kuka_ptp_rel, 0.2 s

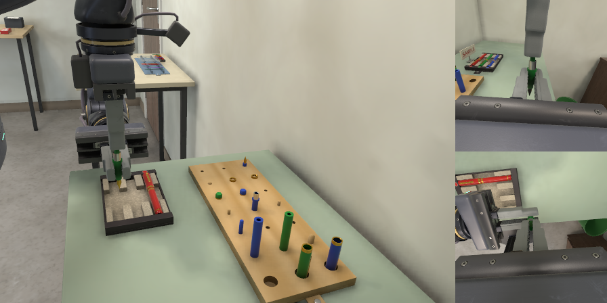R joints -12 17 -5 120 -25 48 25, 372 -193 175, 0 0 -100, -1 -100 0, 5. L joints -15 73 4 106 107 64 -1, 371 -195 126, 0 -100 -3, -100 0 0, 10. Torso joints 542. Base. Camera 347 -657 374, 35 83 -43, 93 -36 6

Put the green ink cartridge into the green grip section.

R: PTP_REL {A1 -0.28, A2 -1.28, A3 0.32, A4 -0.55, A5 0.57, A6 1.88, A7 -0.43}
R: GRIP(0.0)
L: GRIP(0.0)
